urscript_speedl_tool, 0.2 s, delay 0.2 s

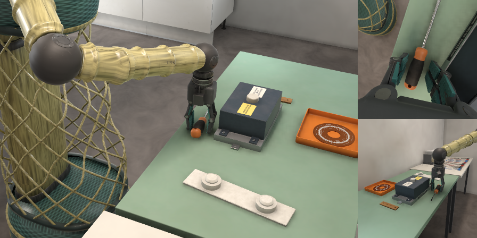R 93 855 1301, 1 100 0, 96 -1 -28, 52. Camera 1701, 2 54 84, 100 -3 0

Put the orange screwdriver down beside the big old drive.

speedl(in_tool([0.001, -0.015, -0.217, -0.01, 0.01, -0.08]), a=5)
rq_move(92)
